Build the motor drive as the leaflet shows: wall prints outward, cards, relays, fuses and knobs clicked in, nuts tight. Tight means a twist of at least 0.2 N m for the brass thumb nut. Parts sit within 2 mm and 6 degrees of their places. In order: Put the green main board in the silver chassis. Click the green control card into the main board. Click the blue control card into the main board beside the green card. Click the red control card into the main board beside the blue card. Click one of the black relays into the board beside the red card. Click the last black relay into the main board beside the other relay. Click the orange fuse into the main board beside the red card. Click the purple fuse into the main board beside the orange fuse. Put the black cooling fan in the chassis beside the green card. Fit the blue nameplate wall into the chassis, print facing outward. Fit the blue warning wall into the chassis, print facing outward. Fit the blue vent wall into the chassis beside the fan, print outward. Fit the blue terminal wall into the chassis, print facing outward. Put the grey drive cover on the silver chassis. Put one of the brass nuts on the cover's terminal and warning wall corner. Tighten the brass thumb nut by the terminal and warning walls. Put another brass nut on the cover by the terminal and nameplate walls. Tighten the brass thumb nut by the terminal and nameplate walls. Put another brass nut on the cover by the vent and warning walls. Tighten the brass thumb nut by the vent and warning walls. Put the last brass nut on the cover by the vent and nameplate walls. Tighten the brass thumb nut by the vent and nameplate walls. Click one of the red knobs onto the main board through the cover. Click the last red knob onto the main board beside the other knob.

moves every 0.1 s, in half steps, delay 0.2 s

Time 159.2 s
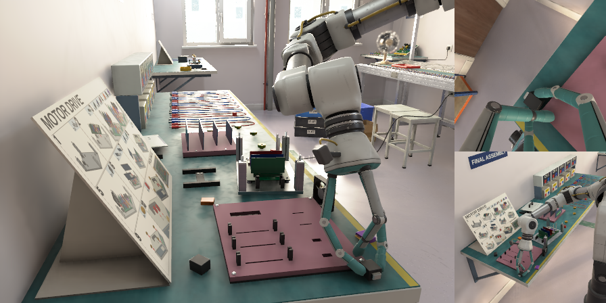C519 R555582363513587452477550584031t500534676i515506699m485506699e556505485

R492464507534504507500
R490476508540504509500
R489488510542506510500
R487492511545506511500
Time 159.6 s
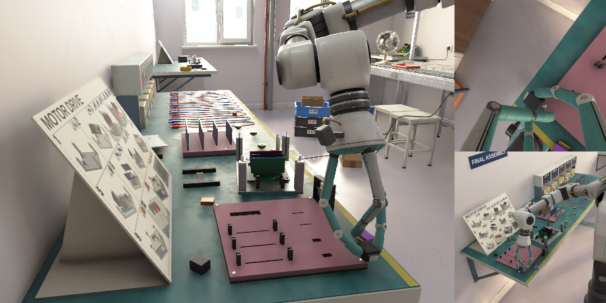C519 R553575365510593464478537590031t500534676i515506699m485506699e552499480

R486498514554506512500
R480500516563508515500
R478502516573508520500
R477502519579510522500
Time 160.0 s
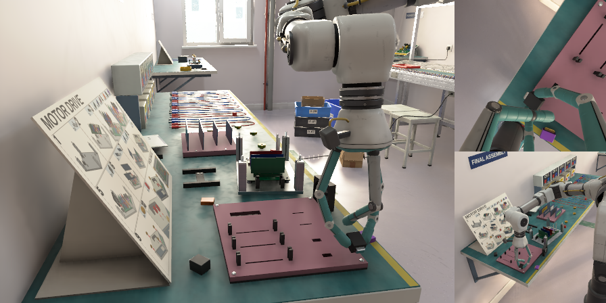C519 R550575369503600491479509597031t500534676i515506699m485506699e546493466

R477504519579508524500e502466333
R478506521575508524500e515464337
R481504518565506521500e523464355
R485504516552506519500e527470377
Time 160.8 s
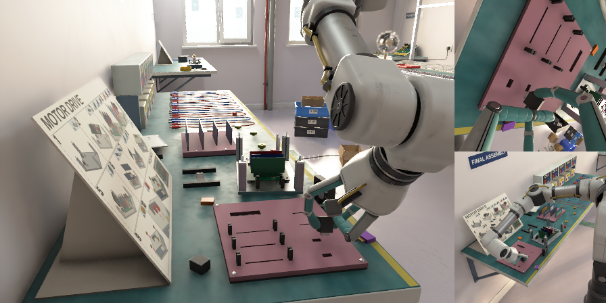C519 R541576381484575564495435576031t500534676i515505699m485506699e548482416

R499520503
R501510502
hold
hold
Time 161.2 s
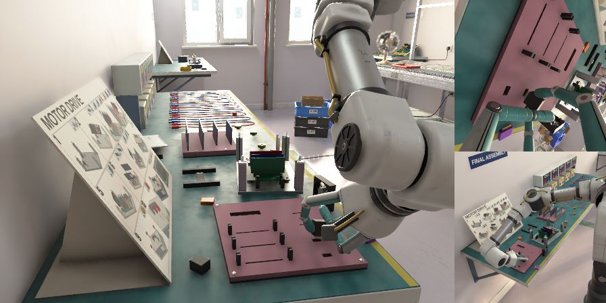C519 R540579382482568571498427569031t500534676i515505699m485506699e552484407

hold
R503500501502498499500
R501502504501498497500
R502504506501498497500
R502504506
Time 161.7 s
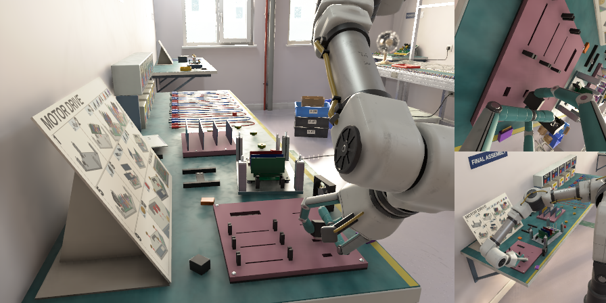C519 R540580382481568571498427568031t500534676i515505699m485506699e552484407

R504502505
R504502505
hold
R503502503
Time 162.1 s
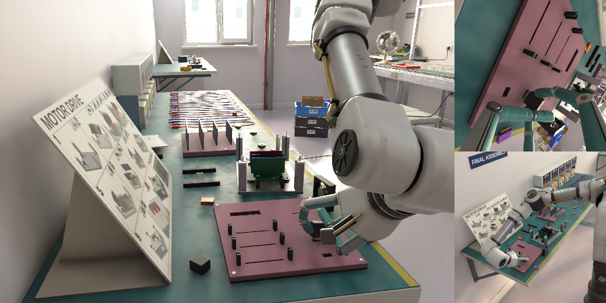C519 R540581383482568571497427568031t500534676i515505699m485506699e552484408

R503502503
R504502505
hold
R503500503501500497500
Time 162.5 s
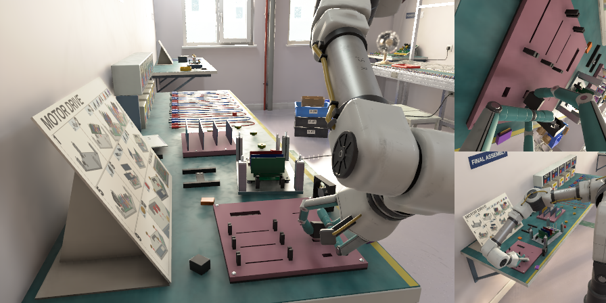C519 R540581384482568571497427568031t500534676i515505699m485506699e551485408

R502500499500500496500
R501502497502500493500
R500502494501500491500
R501502491502500489500
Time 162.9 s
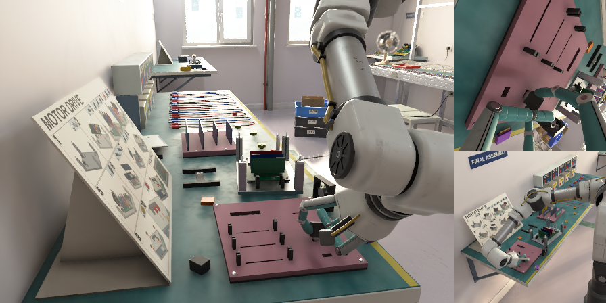C519 R540582385483568572495427568031t500534676i515506699m485506699e551485409

R498500490502500489500
R498500490500500489500
R499500492502500493500
R500500494500500496500
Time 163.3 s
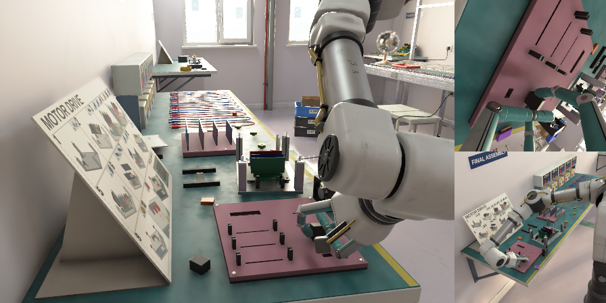C519 R540582383487568572490427567032t500534676i516506699m485506699e552486407

hold
hold
hold
Ri507504500m493504500
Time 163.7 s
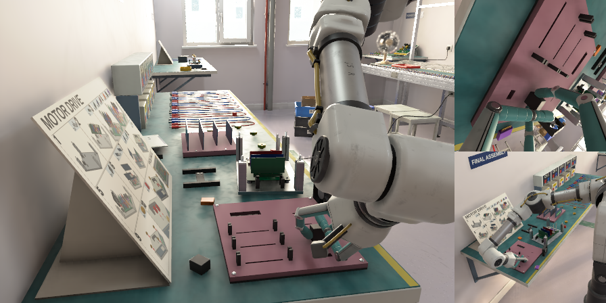C519 R540583383489568573488427567032t500534676i515506699m485507699e553487407

hold
Ri506503499m494503499
R502498499i504503500m496503500
Ri501502500m499502500
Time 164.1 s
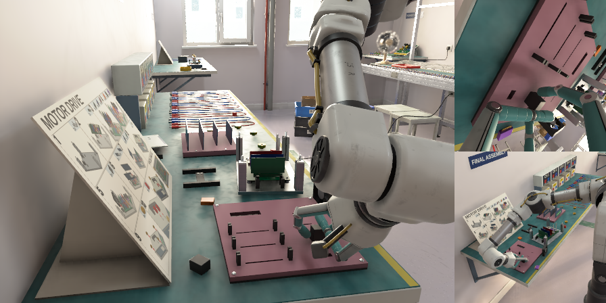C519 R540583382489568572488427567040t500534676i521510699m480510699e553487406

Ri500502501m500501501
hold
Ri499500500m501500500
Ri499500500
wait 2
R502482499
R502466499499498498500
R500452500495492491500
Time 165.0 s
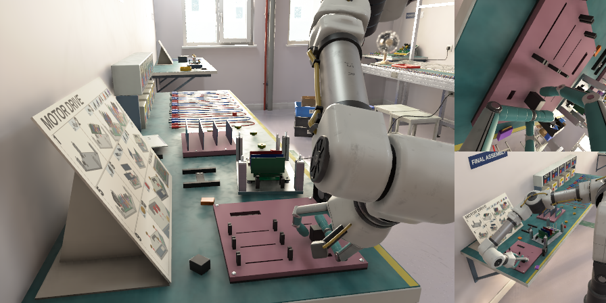C519 R540583383489568572488427567042t500534676i521512700m479512699e553487406

R501450502491484482500
R500460504486476473500
R498472505483470470500
R498482505481466466500
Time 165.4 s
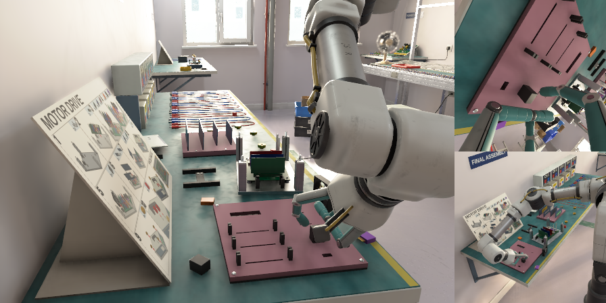C519 R539576383489570570482429568042t500534676i521512700m479512699e550482410

R498488505479462467500
R496492508476456464500
R495494510472446459500
R494494513464430456500
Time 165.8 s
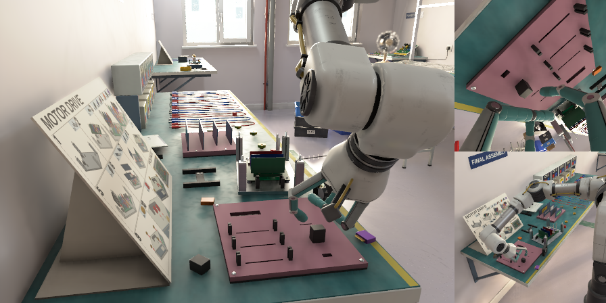C519 R539574383491579560456443569042t500534676i521512700m479512699e545477420

R492494514457414452500
R491494516454404455500
R491494516452400462500
R493496515455408472500
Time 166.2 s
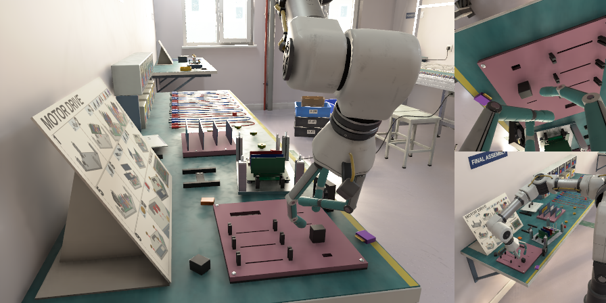C519 R537574384494592539420472553042t500534676i521512700m479512699e541473438

R494496513461420480500
R496496508470438488500
R497498503479456495500
R500498500487476499500
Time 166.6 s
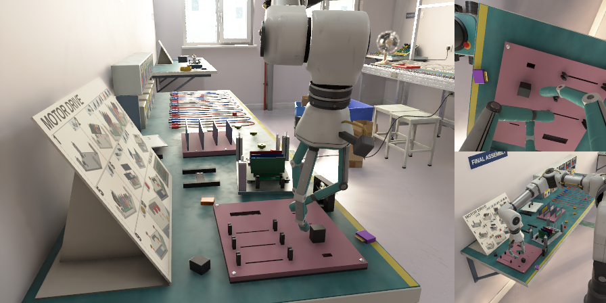C519 R536574385498599511400498505042t500534676i521512700m479512699e541473461

hold
hold
hold
Rt500489508i496498500m504498500
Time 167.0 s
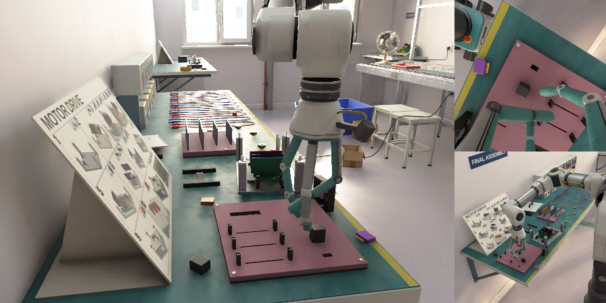C519 R535574385500600500401500486042t500534676i521512700m479512699e543474469

hold
Rt500489508
Rt500488507
Rt500488507
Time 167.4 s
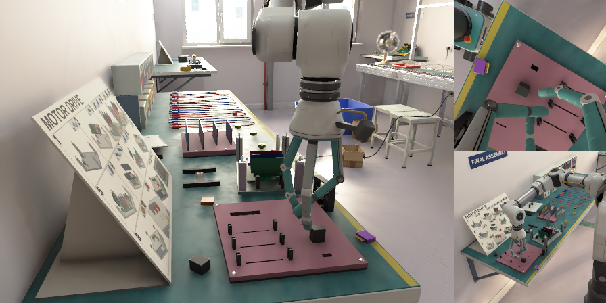C519 R535574385500600500401500486031t500524683i518510700m482510699e543474469

Rt500488507
Rt500487506
Rt500487505
Rt500489504
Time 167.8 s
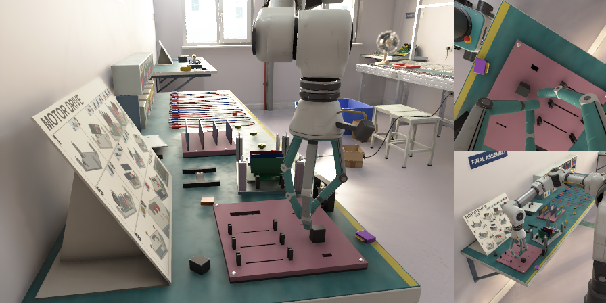C519 R535574385500600500401500486020t500510692i517510699m483510699e543474469

Rt500489503
Rt500490502
Rt500491501
Rt500491501
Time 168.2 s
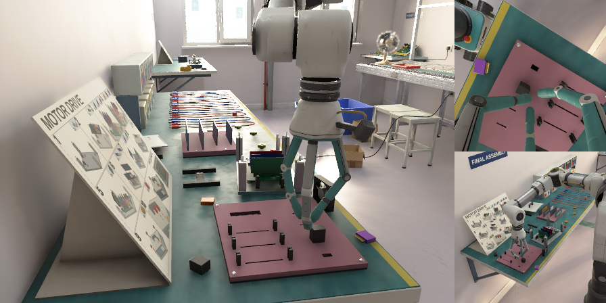C519 R535574385500600500401500486018t500494697i517510699m483510699e543474469

Rt500491501
Rt500490501
Rt500490501
Rt500490501
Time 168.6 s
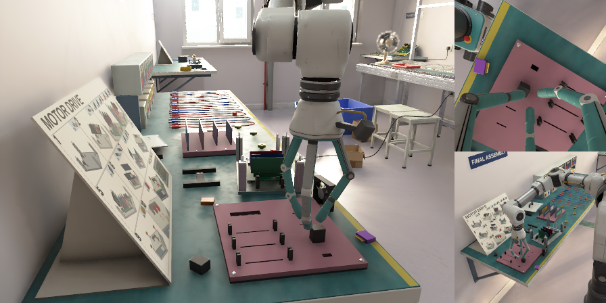C519 R535574385500600500401500486026t500482699i517510699m483510699e543474469

Rt500490501
Rt500490500
Rt500491500
Rt500492500
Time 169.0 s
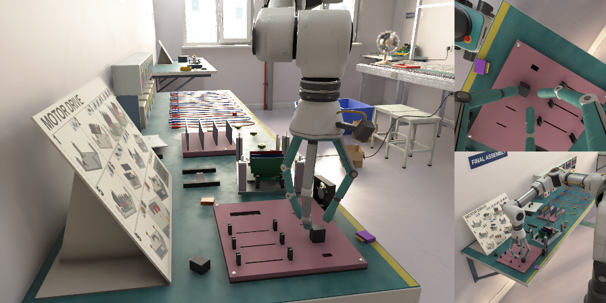C519 R535574385500600500401500486034t500469700i517510699m483510699e543474469

hold
hold
hold
R503512497502498499500
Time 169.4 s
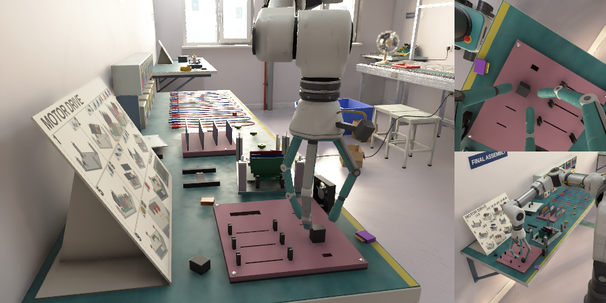C519 R535574385500600500401500486041t500460700i517510699m483510699e543474469

R503526497504498500500
R503536497
R501532497504500500500
R502520499
hold
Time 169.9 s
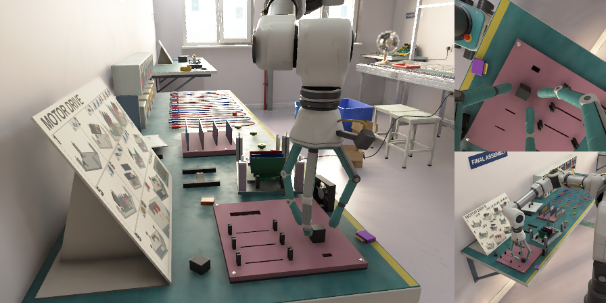C519 R536578385500600502401500485041t500460700i517510699m483510699e543476467

R502502499
hold
hold
Rt500509500i495497501m504498501
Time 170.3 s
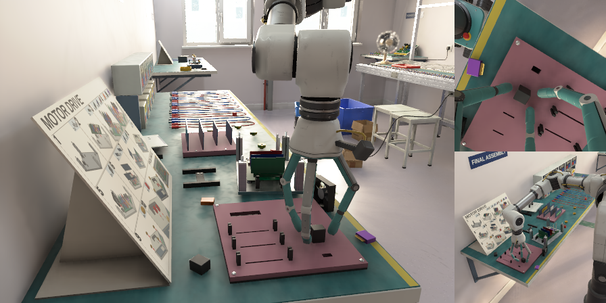C519 R536580385500600503401500485041t500460700i517510699m483510699e543477466

Rt500507501i494496500m506497501
Rt500508500i493496499m506497500
Rt500508500i492495499m508496499
Rt500509499i492496498m508495498
Rt500509499i493496498m508495498
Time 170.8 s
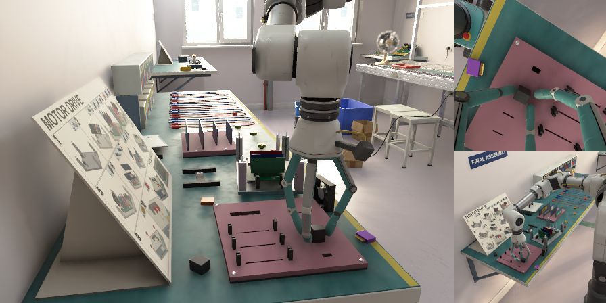C519 R536581385500600503401500485027t500467700i512507700m488507700e543477466

Rt500509499i494497498
Rt500509499i492495498m507495498
R501498497i493494498m508494497
Ri493493497m509493496
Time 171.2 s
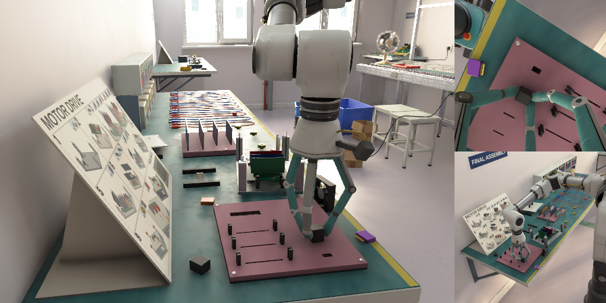C519 R536580385500600503401500485015t500472700i506504699m494504699e543477466

Ri492492496m510493496
hold
hold
Rt500505498i501501500m499501500
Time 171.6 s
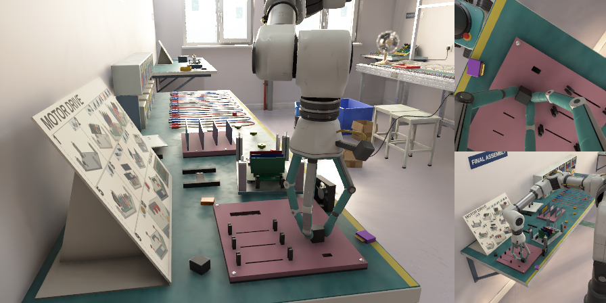C519 R536580385500600503401500485013t500472701i505503699m495503699e543477466

R504498499t500519494i484491493m516491493
Rt500533488i468482481m532482481
Rt500542483i456473470m545473469
Ri457474470m543474470
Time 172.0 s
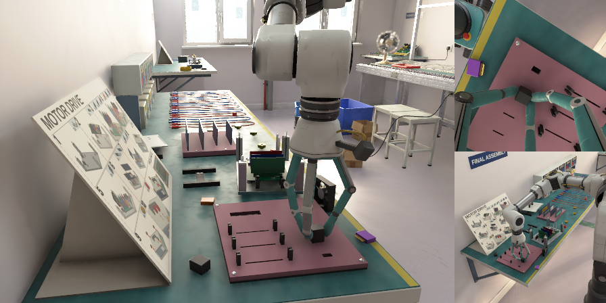C519 R536580385500600503401500485014t500473700i505504699m495504699e543477466

R504496499i458474471
R504492500
R506488500
R506486500
R506486498
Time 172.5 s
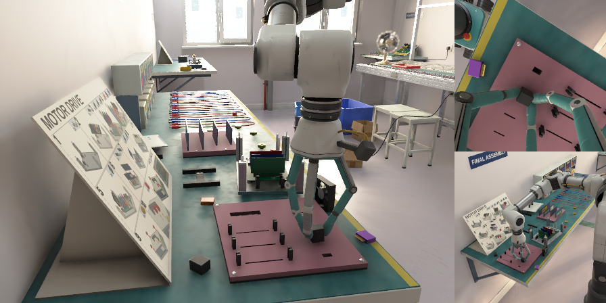C519 R536580385500600503401500485011t500476699i503504698m497504699e543477466

R504488499
hold
hold
hold
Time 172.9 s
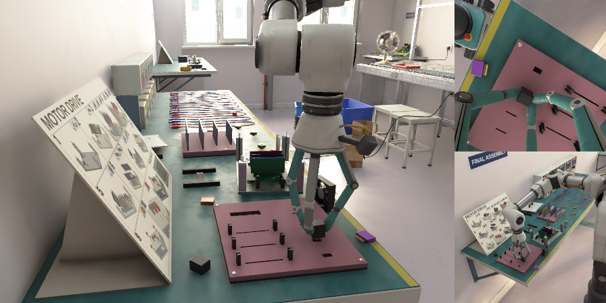C519 R537578385500600503401500485011t500476698i503505698m497504699e543476466

R503480501
R500462506
R497450520
R492450537498502501500
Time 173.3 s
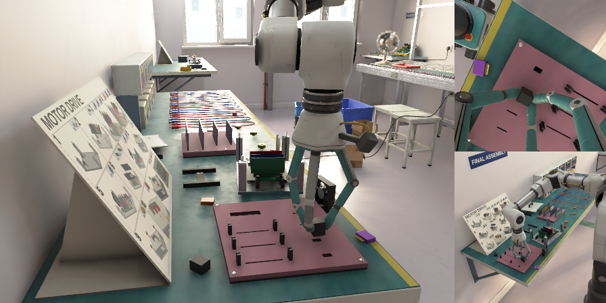C519 R537577385500600503401500485011t500476698i503505698m497504699e543476467

R490458553e513470559
R487464562499504503500
R487468569
R484470578501504502500
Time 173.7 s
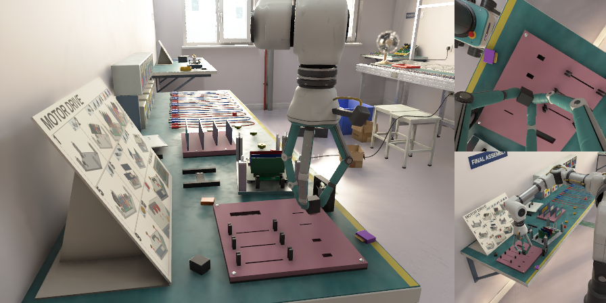C519 R535569392499600502401500486011t500476698i503505698m497504699e544471474

R478466597501504502500
R473462619500506504500
R471458634500506504500
R469456641498506505500
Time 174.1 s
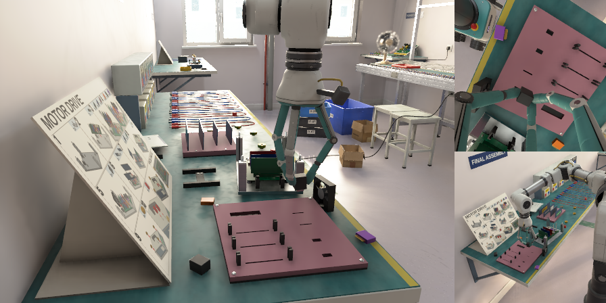C519 R531564407498600502401498488011t500476698i503505698m497504699e548467487

R470458639500506504500
R470460633500506504500
R472468627500506504500e583492591
R472474627500506504500e581494581
